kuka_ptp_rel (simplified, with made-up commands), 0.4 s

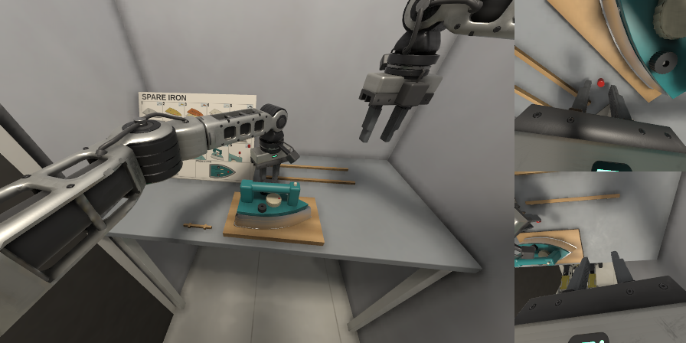R joints 123 37 -111 78 -64 96 29, 499 -225 243, 0 0 -100, 15 -99 0, 40. L joints 88 -1 -94 45 92 -86 -104, 560 7 44, -1 0 -100, -50 87 0, 33. Torso joints 330. Base. Camera 126 8 416, 79 7 -61, 9 -100 0

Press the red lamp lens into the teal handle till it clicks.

L: PTP_REL {A1 -2.32, A2 -0.02, A3 -0.42, A4 -0.94, A5 -1.28, A6 1.90, A7 -0.79}
